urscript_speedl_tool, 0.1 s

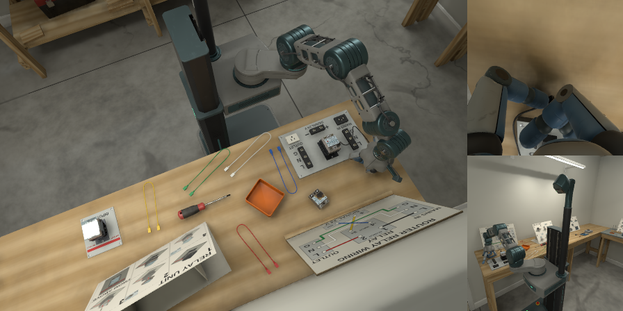R 423 1143 417, 4 99 12, -96 0 29, 3, tips 0 -7 132, -24 0 99, 0 15 129, -126 0 136. Base. Camera 1996, -7 92 38, 100 7 0

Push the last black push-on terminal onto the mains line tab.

speedl(in_tool([-0.008, 0.001, -0.060, 0.00, 0.00, 0.00]), a=5)
rq_move(253)
set_thumb([0.000, 0.000, 0.000])
set_index([0.000, 0.000, 0.000])
set_middle([0.000, 0.000, 0.000])
set_ring([0.000, 0.000, 0.000])
set_base([0.000, 0.000, 0.00])
